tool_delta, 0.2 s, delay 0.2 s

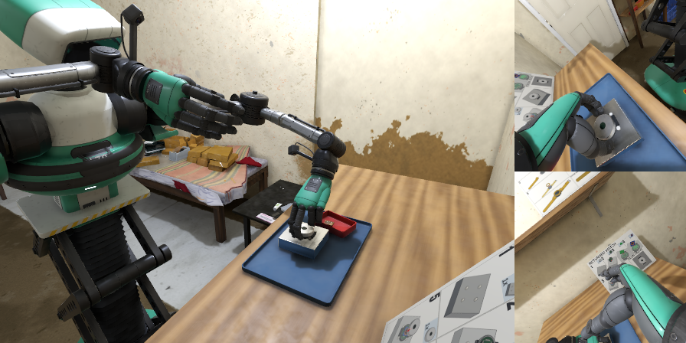R -56 103 540, 87 35 34, 34 6 -94, 96, tips 15 -12 123, 21 106 124, 4 106 125, -13 107 122, -28 104 102. L 109 449 677, 0 100 1, 59 -1 81, 56, tips 16 -11 124, 24 -82 125, 6 -82 125, -10 -43 57, -22 -41 52. Base. Camera 502, -1 39 92, 100 3 0

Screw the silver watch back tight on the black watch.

R500500500 L501501499500500409502t499501500i500499500m500499500r500502508l501503506 B500500500
